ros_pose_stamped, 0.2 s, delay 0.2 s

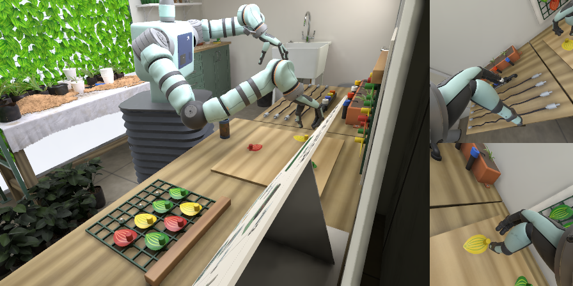R 593 -284 66, 0 0 -100, 100 9 0, 26, tips 13 20 104, 20 59 105, 6 59 106. L 468 -3 224, 0 0 -100, -100 0 0, 81, tips 13 10 103, 18 -89 104, 3 -90 105. Camera 500 -1109 412, -24 86 -45, 97 23 -7
right_pose: {position: {x: 0.5932, y: -0.2835, z: 0.0660}, orientation: {x: -0.675, y: -0.738, z: -0.002, w: 0.001}}
right_gripper: {position: 0.0264}
right_thumb: {thumb_x: 0.0129, thumb_y: 0.0199, thumb_z: 0.1045}
right_index: {index_x: 0.0199, index_y: 0.0587, index_z: 0.1055}
right_middle: {middle_x: 0.0058, middle_y: 0.0591, middle_z: 0.1056}
left_pose: {position: {x: 0.4677, y: -0.0030, z: 0.2238}, orientation: {x: 0.707, y: -0.707, z: -0.002, w: 0.000}}
left_gripper: {position: 0.0806}
left_thumb: {thumb_x: 0.0127, thumb_y: 0.0103, thumb_z: 0.1033}
left_index: {index_x: 0.0178, index_y: -0.0890, index_z: 0.1043}
left_middle: {middle_x: 0.0034, middle_y: -0.0895, middle_z: 0.1052}

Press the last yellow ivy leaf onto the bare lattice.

right_pose: {position: {x: 0.5928, y: -0.2841, z: 0.0345}, orientation: {x: -0.675, y: -0.738, z: 0.002, w: 0.000}}
right_gripper: {position: 0.0116}
right_thumb: {thumb_x: 0.0130, thumb_y: 0.0268, thumb_z: 0.1045}
right_index: {index_x: 0.0200, index_y: 0.0489, index_z: 0.1056}
right_middle: {middle_x: 0.0058, middle_y: 0.0492, middle_z: 0.1058}
left_pose: {position: {x: 0.4676, y: -0.0030, z: 0.2238}, orientation: {x: 0.707, y: -0.707, z: -0.001, w: 0.000}}
